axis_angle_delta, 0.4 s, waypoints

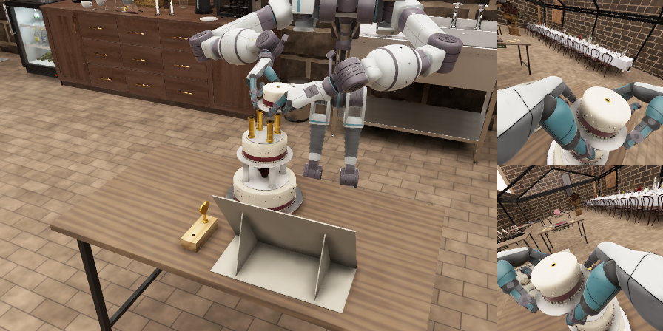R 691 -222 1161, 50 51 -70, 71 -70 0, 73, tips 18 -5 153, 18 120 154, 8 56 79. L 762 -153 1161, -49 -49 -72, -71 71 0, 73, tips 20 5 153, 19 -120 155, 9 -56 78. Base. Camera 2127 46 1750, -84 -20 -51, -23 97 -1

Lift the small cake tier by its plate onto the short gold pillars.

right position: -0.3 -4.3 -1.0; rotation: 0.39 -0.91 -0.15 0.2; gripper: 5.7; thumb: 0.5 0.7 0.2; index: 0.2 -0.9 0.2; middle: 0.0 0.0 0.0
left position: -0.6 -4.9 -1.2; rotation: -0.76 -0.43 -0.49 0.3; gripper: 5.8; thumb: 0.6 -0.8 0.2; index: 0.2 0.6 0.1; middle: 0.0 0.0 0.0
base: 0.0 0.0 0.0
